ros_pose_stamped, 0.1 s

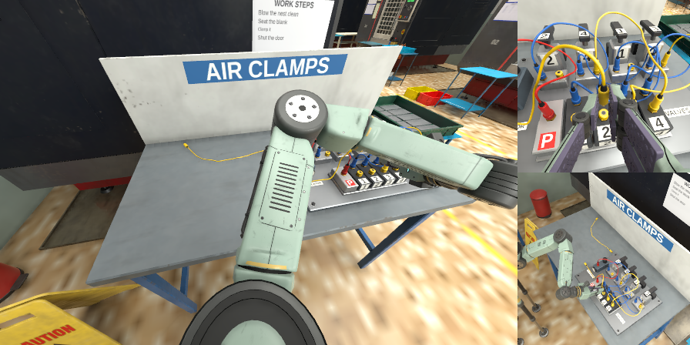R 627 -440 143, 87 -2 -50, -3 -100 0, 12. Base. Head -4 44. Camera 238 -6 491, 72 -5 -69, -7 -100 0
pose: {position: {x: 0.6272, y: -0.4400, z: 0.1431}, orientation: {x: 0.866, y: -0.012, z: 0.500, w: 0.008}}
gripper: {position: 0.0124}
base: {forward: 0.0000, left: 0.0000, turn_left: 0.000}
head: {pan: -0.069, tilt: 0.766}

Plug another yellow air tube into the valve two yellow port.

pose: {position: {x: 0.6329, y: -0.4403, z: 0.1187}, orientation: {x: 0.866, y: -0.012, z: 0.499, w: 0.008}}
gripper: {position: 0.0000}
base: {forward: 0.0000, left: 0.0001, turn_left: 0.000}
